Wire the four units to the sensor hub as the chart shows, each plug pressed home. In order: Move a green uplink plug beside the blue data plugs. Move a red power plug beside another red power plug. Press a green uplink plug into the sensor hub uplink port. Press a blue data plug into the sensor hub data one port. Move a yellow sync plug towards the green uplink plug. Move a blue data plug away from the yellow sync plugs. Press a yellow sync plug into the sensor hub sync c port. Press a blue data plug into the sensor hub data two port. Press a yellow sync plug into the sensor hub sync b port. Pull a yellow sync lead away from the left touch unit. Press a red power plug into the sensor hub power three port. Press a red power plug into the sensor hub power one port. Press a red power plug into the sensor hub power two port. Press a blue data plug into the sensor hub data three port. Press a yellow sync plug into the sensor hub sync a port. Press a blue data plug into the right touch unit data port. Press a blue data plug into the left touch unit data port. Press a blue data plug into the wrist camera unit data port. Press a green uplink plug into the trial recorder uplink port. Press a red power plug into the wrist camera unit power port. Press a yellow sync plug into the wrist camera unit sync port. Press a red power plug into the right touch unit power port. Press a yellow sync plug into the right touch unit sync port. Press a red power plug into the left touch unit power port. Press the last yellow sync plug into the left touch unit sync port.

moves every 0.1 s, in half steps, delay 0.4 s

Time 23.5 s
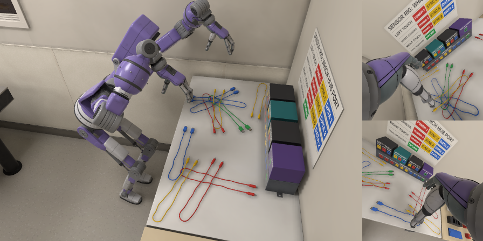C544 R484671475500600500594500465096t515488623i521606624m504606625r487607622e420668439 L535667554500600500406500535096t515512623i521394624m504394625r487393622e495667617

hold
B500497500
B501490500
B503482500
B504476500
B504475500
B503480500
B501490500
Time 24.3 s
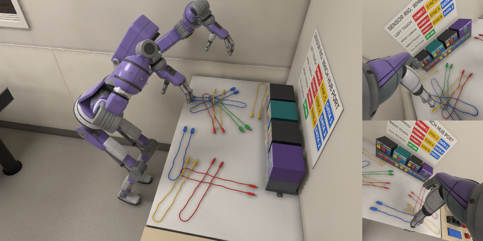C544 R484671473500600500594500465096t515488623i521606624m504606625r487607622e420668437 L535667552500600500406500535096t515512623i521394624m504394625r487393622e494667616

hold
hold
hold
hold
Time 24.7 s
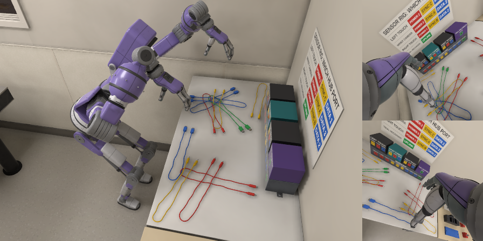C544 R482671462500600500594500465096t515488623i521606624m504606625r487607622e418668428 L533667542500600500406500535096t515512623i521394624m504394625r487393622e493667606

hold
hold
hold
R500498500 L500498500
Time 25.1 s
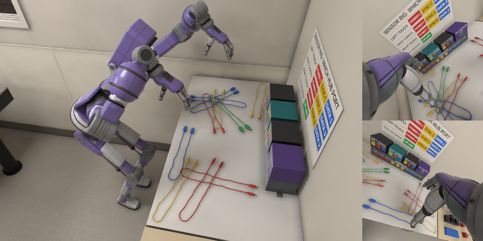C544 R482671463500600500594500465096t515488623i521606624m504606625r487607622e418668427 L533667543500600500406500535096t515512623i521394624m504394625r487393622e492667606

R500490500e508498500 L499490499e507502493
R499478501e516492501 L497476500e511498486
R499466501e514480503 L499464501e511488483
R497454500e511470506 L500456503e507476482
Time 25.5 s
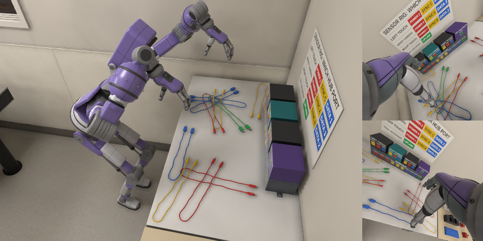C544 R482671463500600500594500465096t515488623i521606624m504606625r487607622e418668427 L533667543500600500406500535096t515512623i521394624m504394625r487393622e492667606

R497444500499500499500e513462510 L500444500e506468477
R500446500e511460508 L499444499e503464480
R500452500e506460506 L499450499500500497500e501464487
R500450500e503458506 L500450500e500462489
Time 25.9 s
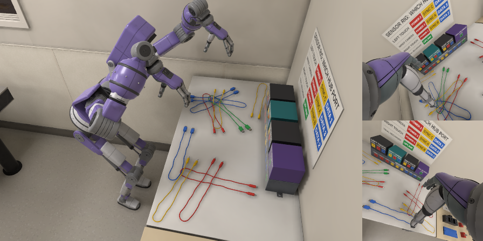C544 R481666463500600500594500465096t515488623i521606624m504606625r487607622e420666428 L533662543500600500406500535096t515512623i521394624m504394625r487393622e494666603

R499450501e501458507 L500452500e500462489
R500458500e499462504 L500460500e499464490
R500462500e497464503 L499462501e499466493
R500460500e499462504 L499458501e497464492
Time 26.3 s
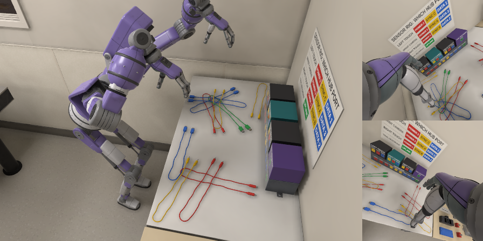C544 R481654463501600500594499465096t515488623i521606624m504606625r487607622e422658429 L532650543501600500406501535096t515512623i521394624m504394625r487393622e495659599

R499458501e499462504 L500460500e496464493
R500460500e499464504 L500460500e496464493
R500460500e497464503 L500460500e496464496
R500456500e496458504 L500456500e494458494
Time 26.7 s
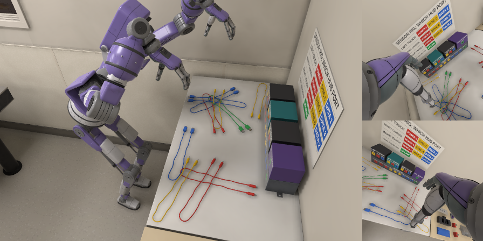C544 R481644464501600499594499465096t515488623i521606624m504606625r487607622e422647431 L532640543501600500406501535096t515512623i521394624m504394625r487393622e494649597

R500460500e494460503 L500460500e494460497
R500460500e494460503 L500460500e493460496
R503466500e492462503 L501466499e494464497
R504480499e492472500 L504482499500500503500e496476499
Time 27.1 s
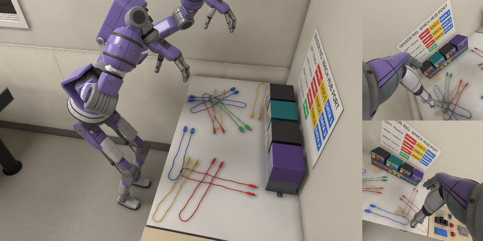C544 R481636464501600499594499465096t515488623i521606624m504606625r487607622e422641431 L532632543501600500406501535096t515512623i521394624m504394625r487393622e493643596

R506494497501500501500 L506494497
R504502499 L506502497
hold
L499496501
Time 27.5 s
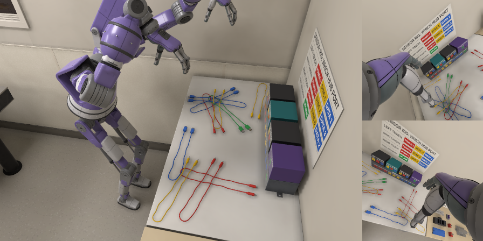C544 R481629464501600499594499465096t515488623i521606624m504606625r487607622e421633432 L532625543501600500406501535096t515512623i521394624m504394625r487393622e492635595

hold
hold
Lm500502500
Li498500500m500519499r500511501
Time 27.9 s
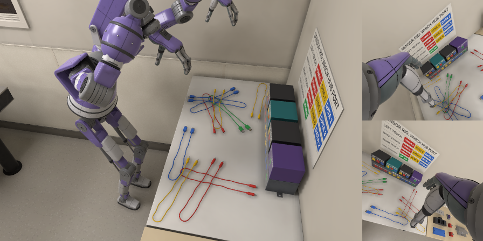C544 R482629463500600500594500465096t515488623i521606624m504606625r487607622e420631432 L533625542500600500406500535096t515512623i521394624m504394625r487393622e492634595

Li496500500m500544485r500542494
Li495500500m501556462r502564467
Li496500500m502543456r503553448
Lm502520467r503526454
Lm501505486r501504475
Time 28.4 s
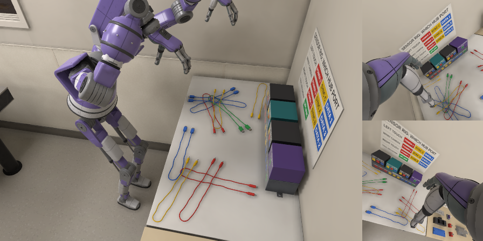C544 R482629463500600500594500465096t515488623i521606624m504606625r487607622e420631432 L533625542500600500406500535096t515512623i520394624m504405625r488399622e492634595

Lm501501493r500500492
Lm500500495r500499496
Rm500498500
Ri498500500m500481499r500489501
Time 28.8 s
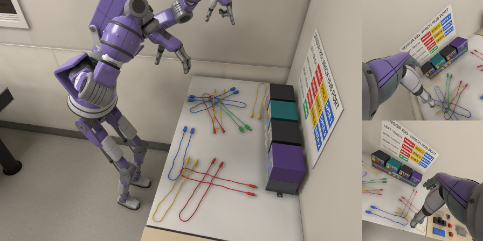C544 R482629463500600500594500465096t515488623i521606624m504606625r487607622e420631432 L533625543500600500406500535071t515512623i516395624m506456580r490460572e492634595

Ri496500500m500456485r500458494
Ri495500500m502444462r502436467
Ri496500500m502457456r503447447
Rm502480467r502475456
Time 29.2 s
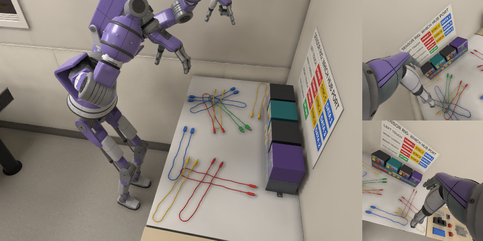C544 R482629463500600500594500465096t515488623i521606624m504605625r487607622e420631432 L533625543500600500406500535072t515512623i515395624m506457574r490459566e492634595

Rr501495477
Rm500498493r500499493
Rm500500495r500500495
Rr500501496
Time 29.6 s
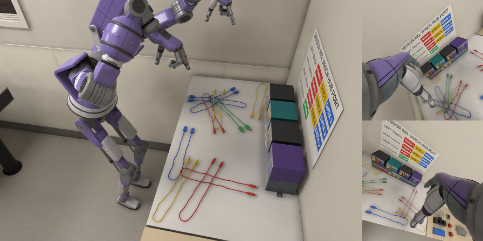C544 R482629463500600500594500465074t515488623i516605624m505548592r489544593e420631432 L533625543500600500406500535072t515512623i515395624m506457574r490459566e492634595

R504506499
R508516497503498500500
R514528497506498500500e506524492
R518538496506496500500e508536489
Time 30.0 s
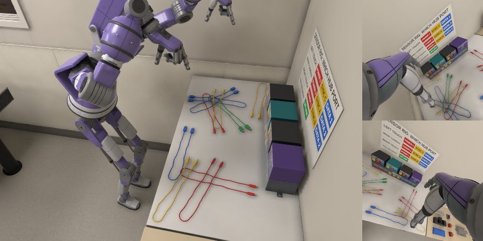C544 R482629463500600500594500465071t515488623i515605624m506543576r490539568e420631432 L533625543500600500406500535072t515512623i515395624m506457574r490459566e492634595

R523550494507496499500e507548484
R525562494508496497500e507556482
R525570494511496497500e503566483
R524578496511496497500e501570484
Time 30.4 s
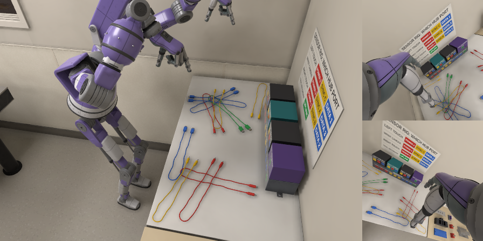C544 R484633463500600502594501466072t515488623i515605624m506543574r490540566e421636431 L533625543500600500406500535072t515512623i515395624m506457574r490459566e492634595

R523582494513496496500e491572483
R520594494514496497500e490584484
R514594494514498497500e483586486
R508594494513500496500e475584489
